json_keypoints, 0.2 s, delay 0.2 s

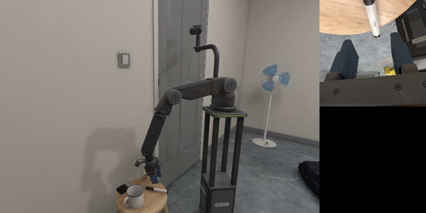R 394 74 536, -29 10 -95, -33 -95 0, 50. Camera 444 931 1148, -8 -97 -22, -100 8 0
{"arm": {"points": [429.0, 62.7, 650.4, 405.1, 107.4, 536.2, 382.2, 41.3, 536.4]}}

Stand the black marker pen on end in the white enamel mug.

{"arm": {"points": [437.4, 58.3, 637.1, 419.8, 101.1, 521.0, 397.0, 34.9, 521.2]}}
